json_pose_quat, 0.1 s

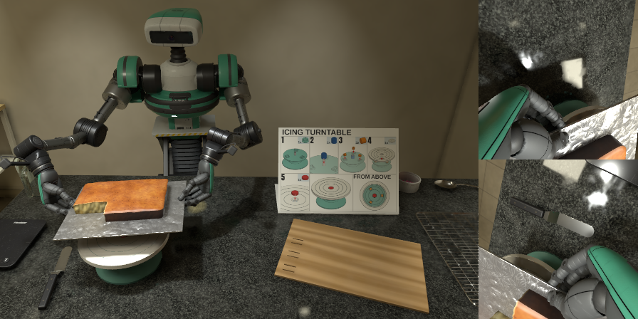R 683 -274 165, 41 88 -23, 17 -32 -93, 0, tips 17 43 123, 23 57 126, 4 54 126, -12 50 121, -27 51 109. L 675 39 168, 54 -81 -21, -12 -33 94, 0, tips 16 -42 123, 19 -56 125, 4 -53 125, -12 -50 122, -28 -52 109. Base. Camera 1583 144 787, -88 6 -48, 7 100 0
{"right": {"position": [0.683, -0.274, 0.165], "rotation": [0.579, -0.783, 0.057, -0.221], "gripper": 0.000, "thumb": [0.017, 0.043, 0.123], "index": [0.023, 0.057, 0.126], "middle": [0.004, 0.054, 0.126], "ring": [-0.012, 0.050, 0.121], "little": [-0.027, 0.051, 0.109]}, "left": {"position": [0.675, 0.039, 0.168], "rotation": [0.568, 0.770, 0.120, 0.265], "gripper": 0.000, "thumb": [0.016, -0.042, 0.123], "index": [0.019, -0.056, 0.125], "middle": [0.004, -0.053, 0.125], "ring": [-0.012, -0.050, 0.122], "little": [-0.028, -0.052, 0.109]}, "base": [0.000, 0.000, 0.000]}

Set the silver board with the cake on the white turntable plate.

{"right": {"position": [0.681, -0.275, 0.168], "rotation": [0.578, -0.783, 0.056, -0.223], "thumb": [0.010, 0.067, 0.111], "index": [0.020, 0.038, 0.117], "middle": [0.005, 0.045, 0.122], "ring": [-0.012, 0.046, 0.119], "little": [-0.027, 0.050, 0.108]}, "left": {"position": [0.673, 0.040, 0.170], "rotation": [0.568, 0.770, 0.120, 0.266], "thumb": [0.012, -0.068, 0.110], "index": [0.020, -0.035, 0.115], "middle": [0.005, -0.044, 0.120], "ring": [-0.011, -0.045, 0.119]}, "base": [0.026, -0.002, 0.002]}
